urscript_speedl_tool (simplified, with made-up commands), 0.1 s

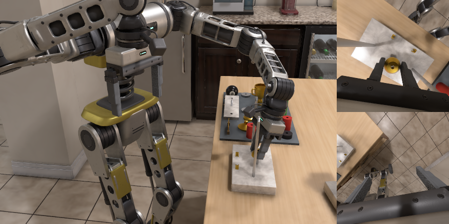R -73 302 676, 0 100 0, -65 0 -76, 110. L 256 589 910, -25 97 -5, -17 0 99, 38. Camera 668, -1 44 90, 100 3 0

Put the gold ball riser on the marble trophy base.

right: speedl(in_tool([0.000, 0.000, 0.000, 0.00, 0.00, 0.00]), a=5)
right: rq_move(0)
left: speedl(in_tool([-0.007, 0.001, 0.035, 0.00, 0.00, 0.00]), a=5)
left: rq_move(189)
